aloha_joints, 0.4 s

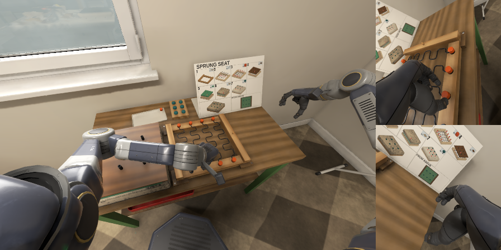R joints 48 80 -67 53 84 -68 -26, 654 -354 171, 0 0 -100, 90 43 0, 72, tips 15 3 125, 23 90 126, 6 91 126, -10 40 66, -21 39 60. L joints 29 58 -99 118 26 -78 59, 369 -20 60, 0 0 -100, -85 53 0, 17, tips 15 -24 125, 15 -69 125, 7 -43 74, -10 -40 66, -21 -39 60. Torso joints 513. Base. Head 11 50. Camera 109 14 610, 63 13 -77, 19 -98 0
[0.500, 1.012, -1.727, 2.064, 0.457, -1.357, 1.036, 0.18, 0.015, -0.024, 0.125, 0.015, -0.069, 0.125, 0.007, -0.043, 0.074, -0.010, -0.040, 0.066, -0.021, -0.039, 0.060, 0.837, 1.396, -1.177, 0.932, 1.458, -1.182, -0.452, 0.75, 0.015, 0.003, 0.125, 0.023, 0.090, 0.126, 0.006, 0.091, 0.126, -0.010, 0.040, 0.066, -0.021, 0.039, 0.060, 0.513, 0.000, 0.000, 0.000, 0.196, 0.870]

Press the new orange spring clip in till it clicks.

[0.528, 0.997, -1.790, 2.072, 0.404, -1.334, 1.060, 0.18, 0.015, -0.024, 0.125, 0.015, -0.069, 0.125, 0.007, -0.043, 0.074, -0.010, -0.041, 0.066, -0.021, -0.039, 0.059, 0.836, 1.394, -1.178, 0.932, 1.458, -1.181, -0.453, 0.76, 0.015, 0.003, 0.125, 0.023, 0.089, 0.126, 0.006, 0.091, 0.126, -0.010, 0.040, 0.065, -0.021, 0.039, 0.060, 0.513, 0.000, 0.000, 0.000, 0.195, 0.870]
